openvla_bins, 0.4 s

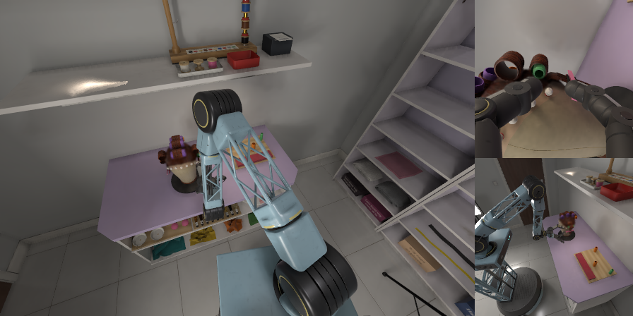R -186 44 980, -28 -69 67, 32 59 74, 26, tips 0 -26 176, 30 125 157, 0 24 178, -30 122 159. Base. Camera 937, 0 -67 -74

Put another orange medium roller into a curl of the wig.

163 85 156 87 134 119 71 128 124 128 128 128 128 128 132 128 128 128 128 128 128 128
